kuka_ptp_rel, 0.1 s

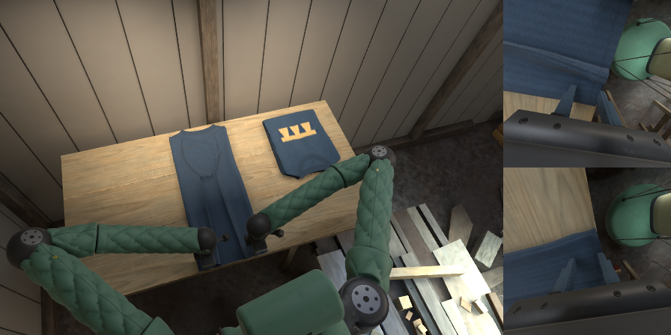R joints 86 42 -106 141 -107 81 15, 443 -89 34, 0 0 -100, -100 6 0, 40. L joints 102 40 -122 141 76 -68 9, 456 106 34, 0 0 -100, -100 5 0, 41. Torso joints 624. Base. Camera 11 166 1430, 48 -23 -85, -35 -94 5

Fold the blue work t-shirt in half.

R: PTP_REL {A1 -0.18, A2 -0.03, A3 -0.09, A4 -0.19, A5 -0.22, A6 -0.08, A7 -0.11}
L: PTP_REL {A1 -0.18, A2 0.02, A3 -0.10, A4 -0.14, A5 -0.21, A6 0.06, A7 -0.08}
